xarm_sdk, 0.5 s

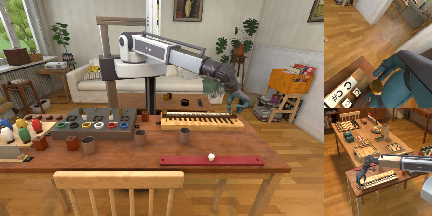R 647 392 67, 0 -1 -100, 11 99 -1, 34, tips 15 23 122, 24 72 123, 7 72 123, -9 32 78, -18 32 70. Base. Camera 1192 -207 426, -84 31 -44, 34 94 2
arm.set_servo_cartesian([647.3, 391.8, 67.2, -179.2, 0.3, 173.8])
arm.set_gripper_position(311)
arm.move_thumb(15.1, 23.0, 122.1)
arm.move_index(24.0, 72.4, 123.1)
arm.move_middle(6.5, 71.8, 123.3)
arm.move_ring(-8.6, 31.5, 78.4)
arm.move_little(-18.1, 32.3, 70.0)
base.move(0.0, 0.0, 0.0)

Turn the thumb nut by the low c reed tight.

arm.set_servo_cartesian([649.4, 391.5, 67.5, -180.1, 0.0, 236.7])
arm.set_gripper_position(242)
arm.move_thumb(15.1, 27.5, 122.1)
arm.move_index(24.0, 67.4, 123.1)
arm.move_middle(6.5, 66.8, 123.3)
arm.move_ring(-8.4, 31.3, 77.5)
arm.move_little(-17.9, 32.5, 70.6)
